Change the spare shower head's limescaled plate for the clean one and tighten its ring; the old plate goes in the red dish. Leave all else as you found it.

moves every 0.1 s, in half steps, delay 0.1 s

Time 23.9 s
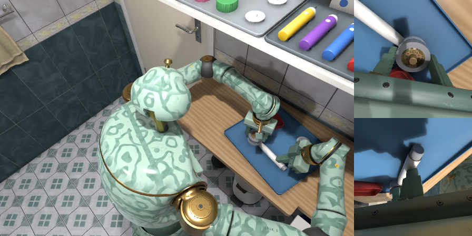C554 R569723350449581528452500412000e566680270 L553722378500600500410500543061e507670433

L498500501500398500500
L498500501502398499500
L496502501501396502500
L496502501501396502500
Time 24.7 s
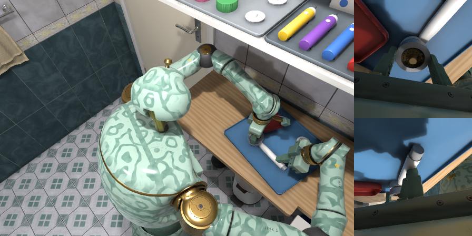C554 R569723350449581528452500412000e566680270 L554722378501600499454500411061e506654431

L496502499502398501500
L496502499501398502500
L496502499501404502500
L496502499501414502500
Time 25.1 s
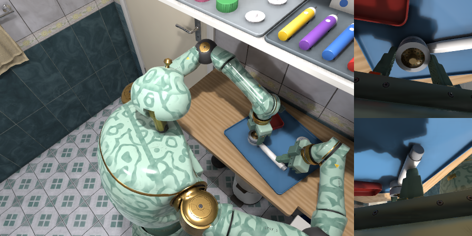C554 R569723350449581528452500412000e566680270 L554722378501600500527500404061e505646428

L496502499501440502500
L496502499501472502500
L496502499501492502511
hold
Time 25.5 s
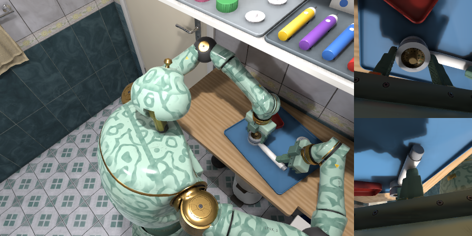C554 R569723350449581528452500412000e566680270 L554722378501600500560499420061e504642425

hold
hold
L499500498500518500500
L500500500500546500500
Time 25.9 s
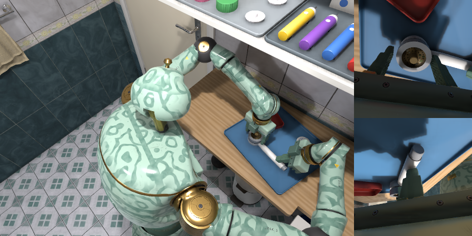C554 R569723350449582528452500412000e566680270 L553722378500600500558500419072e504642425

L500500500500574500500
L500500500500592500500
L500500500500600500500
L502500499500602500500
